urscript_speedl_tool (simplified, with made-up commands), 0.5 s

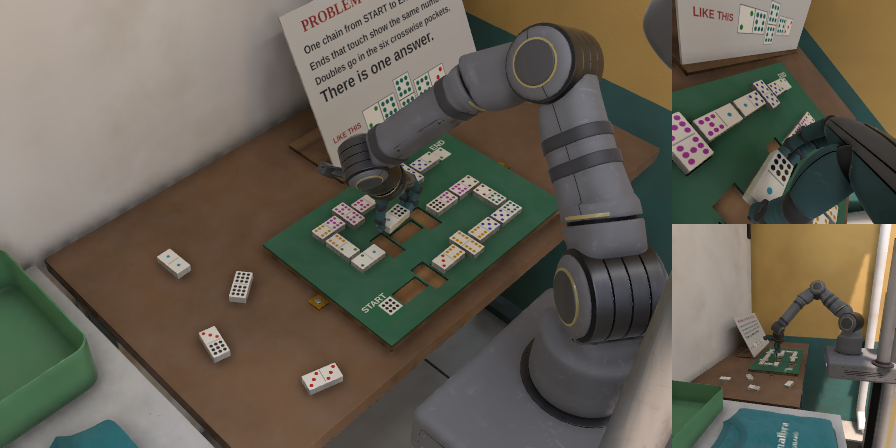R 95 952 986, -1 100 0, 64 1 77, 49, tips 13 7 105, 18 68 105, 3 69 105. Base. Camera 1017, 0 70 71, 100 0 0

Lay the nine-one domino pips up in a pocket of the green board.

speedl(in_tool([-0.014, 0.026, 0.045, 0.00, -0.02, 0.12]), a=5)
rq_move(148)
set_thumb([0.000, 0.000, 0.000])
set_index([0.000, 0.000, 0.000])
set_middle([0.000, 0.000, 0.000])
set_base([0.000, 0.000, 0.000])
